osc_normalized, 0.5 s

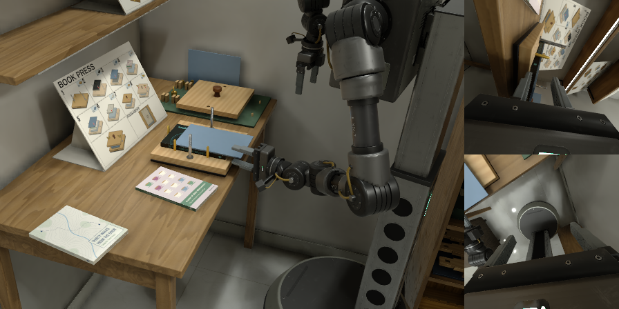R 298 -109 212, 0 0 -100, 0 -100 0, 110. L 376 200 62, 100 -3 -4, 4 3 100, 39. Base. Camera -248 1366 854, 41 -75 -51, -86 -51 6

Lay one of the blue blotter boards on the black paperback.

[0.000, 0.000, 0.000, 0.000, 0.000, 0.000, -1.00, -0.114, -0.025, -0.001, 0.001, 0.002, 0.003, 0.29, 0.000, 0.000, 0.000]
